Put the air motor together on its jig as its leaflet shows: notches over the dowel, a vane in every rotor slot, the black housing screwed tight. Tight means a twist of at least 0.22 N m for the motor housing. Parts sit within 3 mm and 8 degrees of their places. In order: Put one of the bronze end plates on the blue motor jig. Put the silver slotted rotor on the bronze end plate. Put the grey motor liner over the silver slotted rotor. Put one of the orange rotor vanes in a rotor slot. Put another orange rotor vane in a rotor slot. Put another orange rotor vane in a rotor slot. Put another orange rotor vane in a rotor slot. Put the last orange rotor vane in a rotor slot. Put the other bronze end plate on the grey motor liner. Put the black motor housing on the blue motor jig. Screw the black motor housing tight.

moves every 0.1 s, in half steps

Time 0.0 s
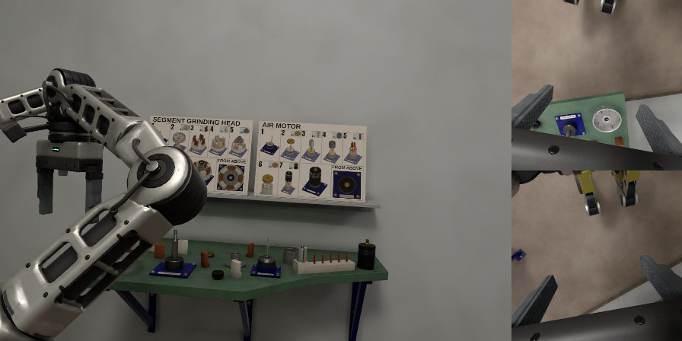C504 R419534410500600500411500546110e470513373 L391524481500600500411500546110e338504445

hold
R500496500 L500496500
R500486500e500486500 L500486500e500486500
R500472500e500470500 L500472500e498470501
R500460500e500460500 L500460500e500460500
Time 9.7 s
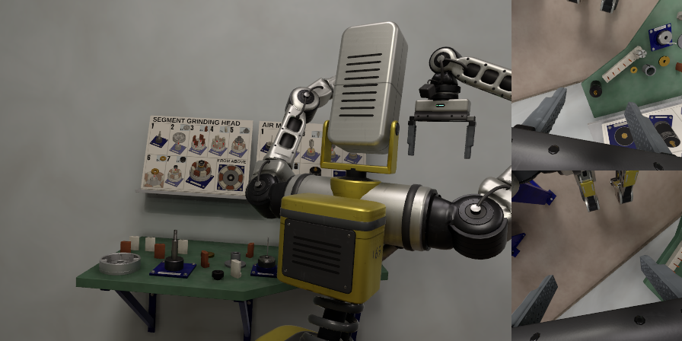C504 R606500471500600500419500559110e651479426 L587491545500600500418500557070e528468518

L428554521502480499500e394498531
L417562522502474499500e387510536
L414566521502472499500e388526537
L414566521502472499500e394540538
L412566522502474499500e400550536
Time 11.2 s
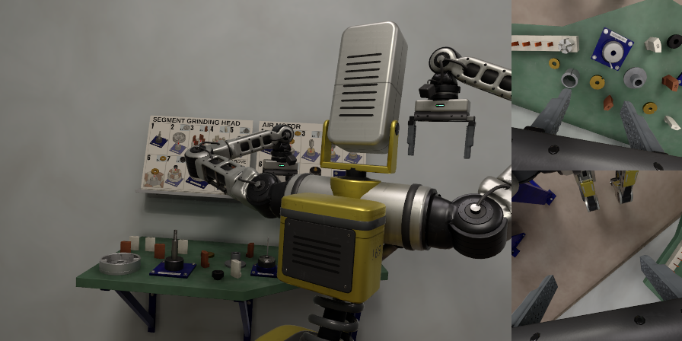C504 R606500471500600500419500559110e651478426 L517545564500600507401501486066e456515532

L412568522504472502500
L411566524502472503500
L412566522501474502500
L413568524503474500500e469556451
L412568525502474503500e469538448
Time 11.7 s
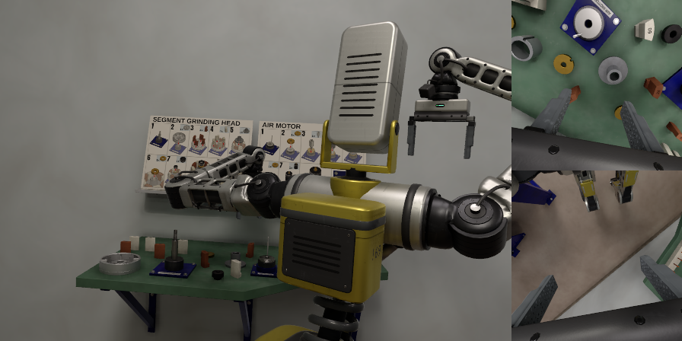C504 R606500471500600500419500559110e651478426 L494563570497600509408501461066e446536520

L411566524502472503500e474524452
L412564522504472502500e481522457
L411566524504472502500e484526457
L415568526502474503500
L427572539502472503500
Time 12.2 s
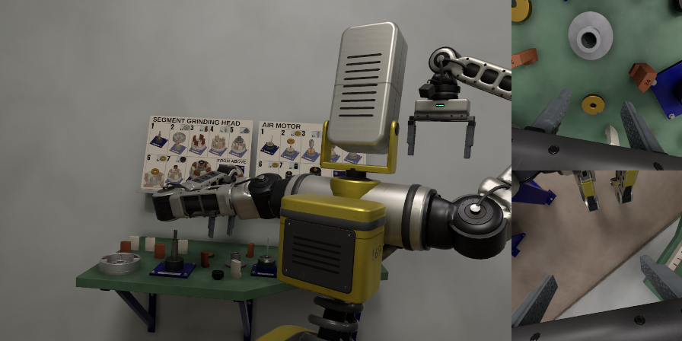C504 R606500471500600500419500559110e651479426 L469582576493599509421500438066e441542509

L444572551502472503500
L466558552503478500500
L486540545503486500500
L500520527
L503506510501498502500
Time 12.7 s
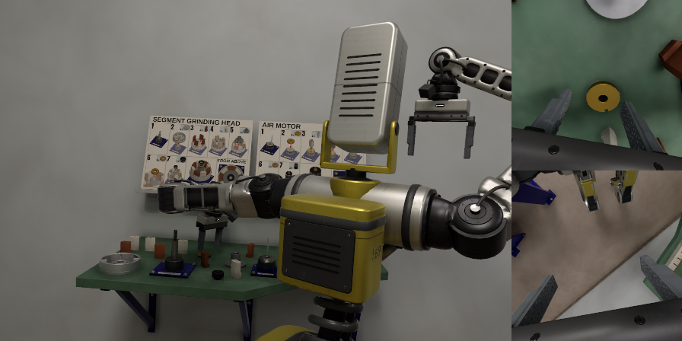C504 R606500471500600500419500559110e651479426 L461595587490599509433500426066e443538514

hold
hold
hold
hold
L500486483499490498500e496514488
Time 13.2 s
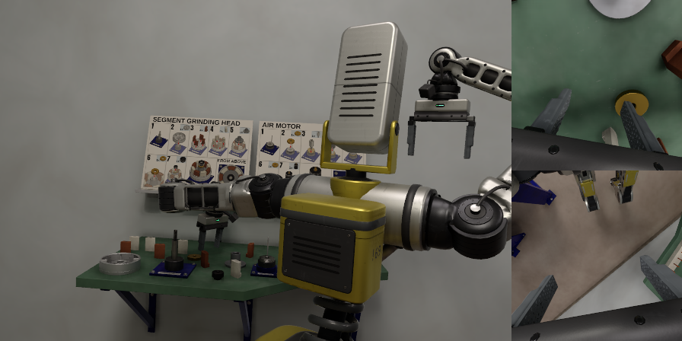C504 R606500471500600500419500559110e651479426 L461595588489599509433500425066e443538514

L494470462496476495500e491526474
L481456447497464492500
L465452442497454492500
L450466450496446491500e485506459
L445488466494442489500e486490468
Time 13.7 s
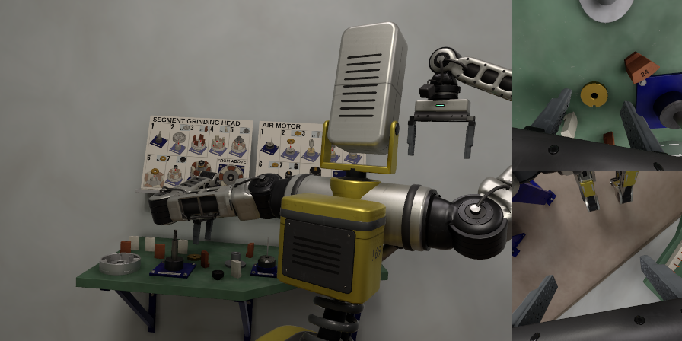C504 R606500471500600500419500559110e651479426 L454585575493600504463501407066e439544504

L463524497494446489500e495486494
L487554527498452491500e505490521
L501556532499468496500
L502538523500484497500
L501518512
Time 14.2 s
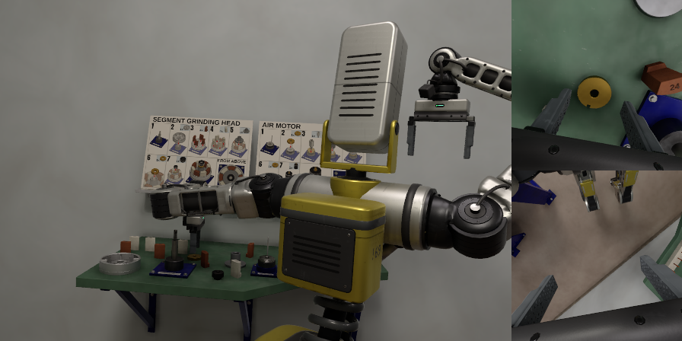C504 R606500471500600500419500559110e651478426 L449595579500600500499500400066e440541507

L501506504500498500500
hold
hold
L502512499
L499526498
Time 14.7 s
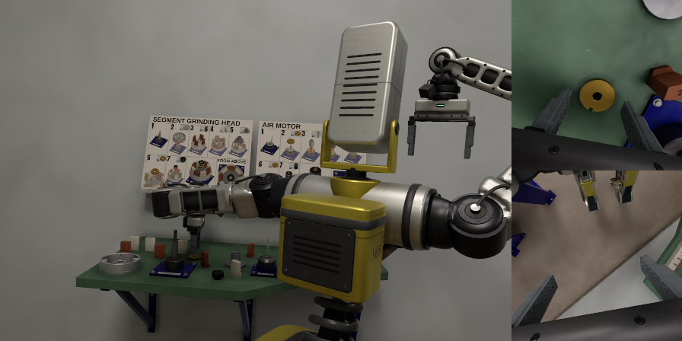C504 R606500471500600500419500559110e651478426 L450597579500600500500500400066e440541507

L499530498
L500524500
L501512502
L500504500
hold
hold
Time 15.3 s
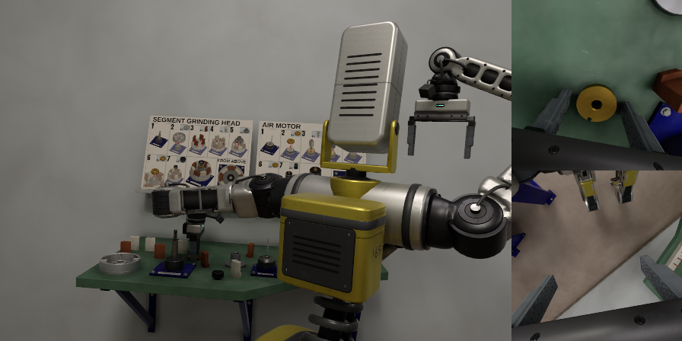C504 R606500471500600500419500559110e651478426 L449602579500600500500500400066e440541508

L500500500500500500460
L500500500500500500460
L500500500500500500460
L500500500500500500490
L500496500500500500490
L500474500500500500490e499504496
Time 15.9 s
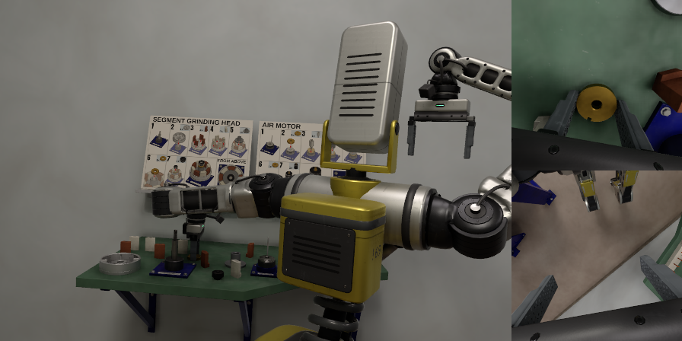C504 R606500471500600500419500559110e651478426 L449602579500600500500500400049e440541508

L503448500500502500500e499504496
L516426495500510500500e499498498
L534420485500522500500e499498498
L558436475500538500500e498502494
L580458466500550500500e499498498
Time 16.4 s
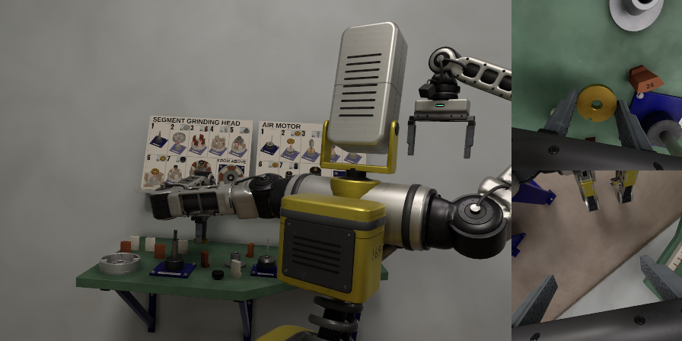C504 R606500471500600500419500559110e651479426 L457585576500600501484501401049e439541506

L589470462498558501500e500500500
L592472462497560500500
L592472462499560498500
L592474462499560498500
L592472462499560498500
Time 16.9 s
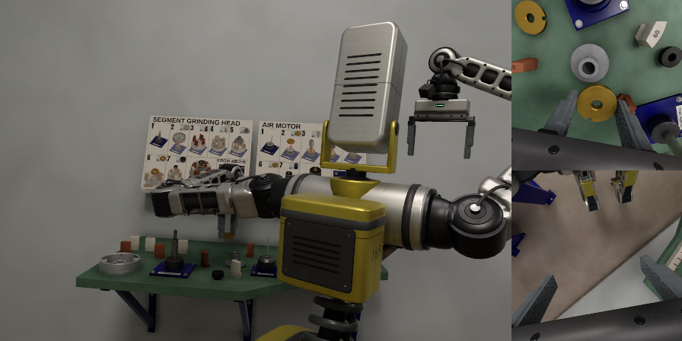C504 R606500471500600500419500559110e651479426 L481577566500600501435500424049e440539509

L592472462500558500500e515488534
L592472462500558500500e517482540
L592472462499560498500e526472548
L592472462497560500500
L586474464500554500500
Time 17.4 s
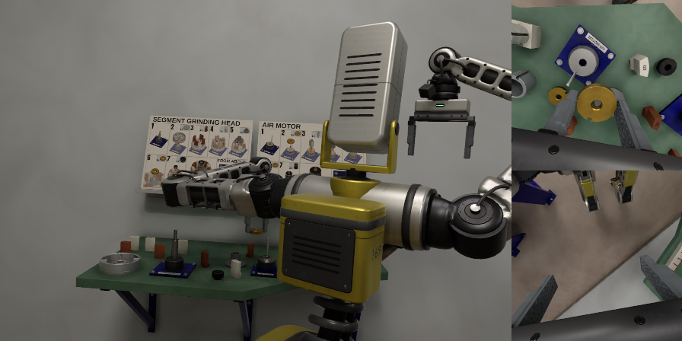C504 R606500471500600500419500559110e651478426 L505569556500600501404500470049e445533520

L558500475499538498500
L529522489499518498500
L508520497499506498500
L503506500
hold
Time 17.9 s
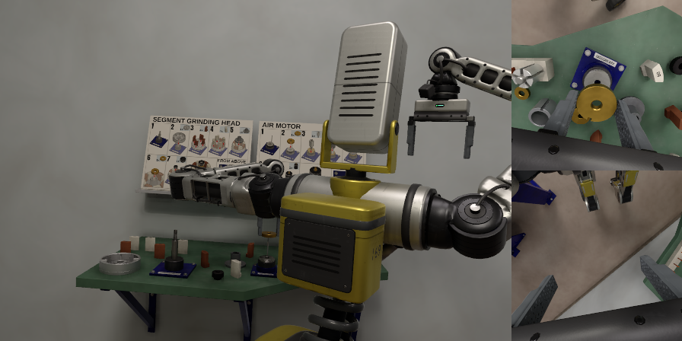C504 R606500471500600500419500559110e651478426 L513571552500600500401500489049e448530524

L500500500
hold
L497502500
L496504501
L497508502
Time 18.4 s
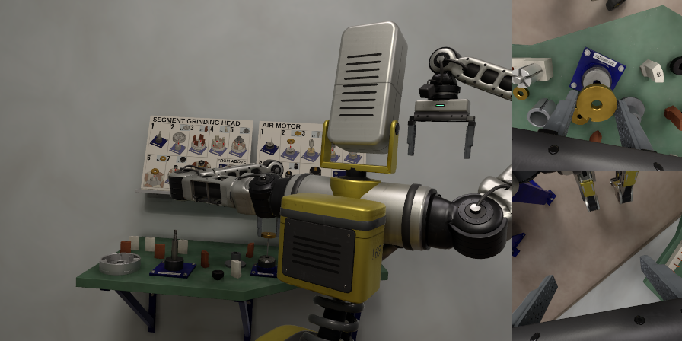C504 R606500471500600500419500559110e651478426 L513572552500600500401500488049e448530524

L498510501
L500512500
L500514500
L500520500
L500526500
